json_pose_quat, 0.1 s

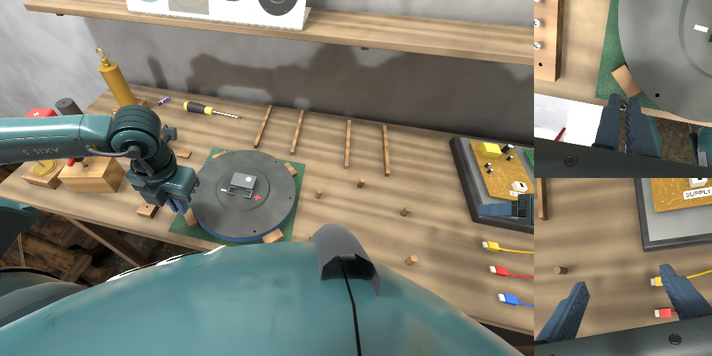R 412 -364 133, 49 4 -87, 9 -100 0, 76. L 305 261 75, 0 0 -100, -1 -100 0, 8. Base. Head 14 53. Camera 101 18 517, 58 15 -80, 24 -97 0
{"right": {"position": [0.412, -0.364, 0.133], "rotation": [0.011, -0.966, -0.043, -0.255], "gripper": 0.076}, "left": {"position": [0.305, 0.261, 0.075], "rotation": [0.001, 1.000, -0.004, -0.002], "gripper": 0.008}, "base": [0.000, 0.000, 0.000], "head": [0.244, 0.925]}

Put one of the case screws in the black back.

{"left": {"position": [0.303, 0.228, 0.073], "rotation": [0.002, 1.000, -0.004, -0.003], "gripper": 0.000}}
